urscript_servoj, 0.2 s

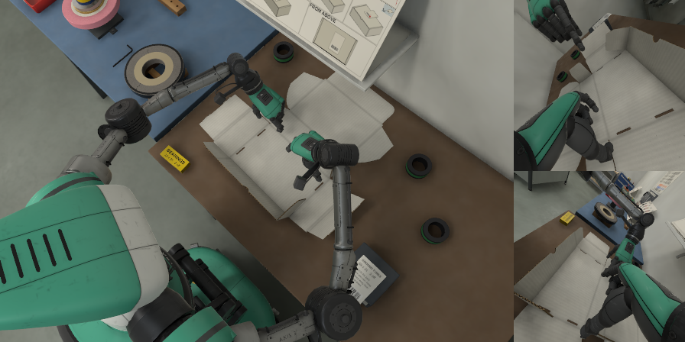R joints 78 28 -58 82 90 -80 -39, 546 -31 152, 0 -2 -100, 7 100 -2, 71, tips 15 -12 123, 16 105 124, 6 44 74, -10 40 66, -21 39 60. L joints 73 34 -59 62 98 -77 -68, 601 164 52, 1 0 -100, -7 100 0, 43, tips 15 -6 122, 15 -85 119, 7 -44 75, -10 -40 67, -21 -39 59. Torso joints 222. Base. Camera 235 -327 1183, 19 33 -92, 71 -70 -11
servoj([1.3571, 0.4885, -1.0044, 1.4312, 1.5771, -1.4022, -0.6850]) # right
rq_move(66) # right
set_thumb([0.015, -0.012, 0.123]) # right
set_index([0.016, 0.105, 0.124]) # right
set_middle([0.006, 0.044, 0.074]) # right
set_ring([-0.010, 0.040, 0.066]) # right
set_little([-0.021, 0.039, 0.060]) # right
servoj([1.2770, 0.5925, -1.0319, 1.0736, 1.7104, -1.3506, -1.1799]) # left
rq_move(141) # left
set_thumb([0.015, -0.006, 0.122]) # left
set_index([0.015, -0.085, 0.119]) # left
set_middle([0.007, -0.044, 0.075]) # left
set_ring([-0.010, -0.040, 0.067]) # left
set_little([-0.021, -0.039, 0.059]) # left
set_torso([0.222])
set_base([0.000, 0.000, 0.0000])

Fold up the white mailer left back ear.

servoj([1.3502, 0.3900, -1.0367, 1.3484, 1.5261, -1.3526, -0.6878]) # right
rq_move(65) # right
set_index([0.016, 0.106, 0.124]) # right
set_middle([0.007, 0.044, 0.074]) # right
set_little([-0.021, 0.039, 0.059]) # right
servoj([1.2900, 0.5728, -0.9987, 0.9054, 1.7213, -1.3607, -1.2728]) # left
rq_move(179) # left
set_thumb([0.016, -0.016, 0.106]) # left
set_index([0.016, -0.074, 0.108]) # left
set_middle([0.006, -0.044, 0.075]) # left
set_ring([-0.010, -0.040, 0.066]) # left
set_base([0.000, 0.000, -0.0003])
